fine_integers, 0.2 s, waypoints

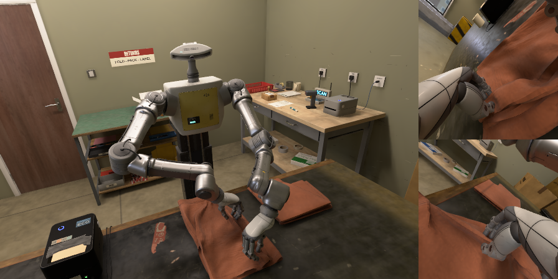R 573 -48 31, 0 0 -100, -8 100 0, 18, tips 16 36 133, 25 68 135, 6 72 135, -11 69 132. L 776 -41 31, 17 2 -98, -14 99 0, 11, tips 17 -40 132, 24 -66 134, 6 -68 134, -11 -67 132. Base. Camera 1292 -359 768, -86 29 -42, 35 93 -8
57253,-4810,3066,1211,-31384,-3,1831,1623,3570,13278,2488,6822,13459,650,7218,13465,-1119,6867,13160,77638,-4094,3091,-2099,29572,141,1068,1706,-4008,13156,2415,-6554,13368,617,-6838,13411,-1139,-6725,13173,0,0,0

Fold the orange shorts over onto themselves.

57255,-4816,3063,1211,-31384,-4,2021,1523,3170,13478,2488,6922,13559,650,7218,13565,-1119,6967,13160,77644,-4101,3093,-2100,29572,143,13,1664,-4744,12945,2391,-6214,13277,617,-6538,13311,-1138,-6525,13173,-1,6,0
